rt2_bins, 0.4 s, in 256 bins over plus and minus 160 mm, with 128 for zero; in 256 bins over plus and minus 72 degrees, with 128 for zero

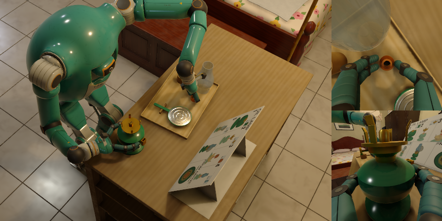R 413 -166 877, 45 89 -6, 89 -45 1, 108, tips 0 -64 146, 12 61 148, -12 60 148. L 509 210 830, 17 27 -95, 84 -55 -1, 34, tips 0 26 145, 12 -25 146, -12 -25 146. Base. Camera 951 -858 2282, -28 51 -81, 82 56 7

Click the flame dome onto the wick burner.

0 128 128 128 128 128 128 67 128 128 128 128 128 128 128 128 128 128 128 127 128 128 128 233 128 115 124 128 138 125 128 137 125 128 128 128
